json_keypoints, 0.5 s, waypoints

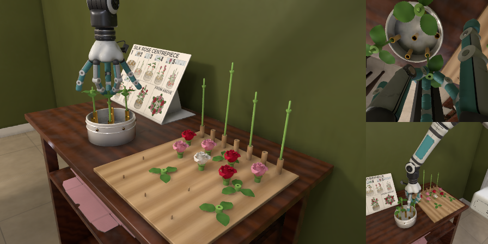R 515 293 189, -1 0 -100, -48 -88 1, 14, tips 0 -7 146, 96 -31 143, 13 15 145, -12 14 146, -90 -29 144. Base. Camera 135 -471 418, 63 69 -37, 75 -66 3
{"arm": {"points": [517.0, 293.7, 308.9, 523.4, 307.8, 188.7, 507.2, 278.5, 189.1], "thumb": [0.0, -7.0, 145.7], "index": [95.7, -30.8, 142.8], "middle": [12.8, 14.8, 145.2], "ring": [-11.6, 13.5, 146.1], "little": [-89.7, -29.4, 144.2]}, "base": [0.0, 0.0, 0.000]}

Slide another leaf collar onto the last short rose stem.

{"arm": {"points": [516.1, 294.1, 286.1, 519.5, 302.5, 166.0, 509.8, 285.0, 166.2], "thumb": [0.0, -3.8, 143.8], "index": [100.7, -32.8, 139.3], "middle": [9.3, 12.3, 144.0], "ring": [-7.8, 10.1, 143.5], "little": [-89.9, -29.4, 144.1]}}
